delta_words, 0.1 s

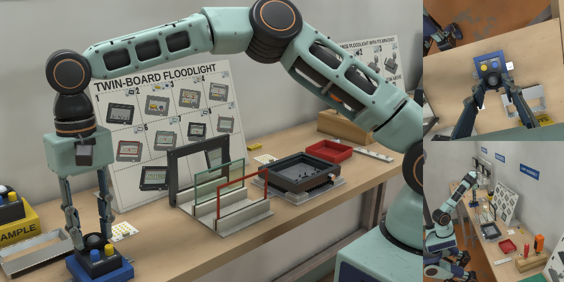R -213 404 629, 4 100 -5, -78 0 -62, 40. Base. Camera 483, 0 35 94, 100 0 0

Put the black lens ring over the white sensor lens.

R down 3 tipaway 0 close 9
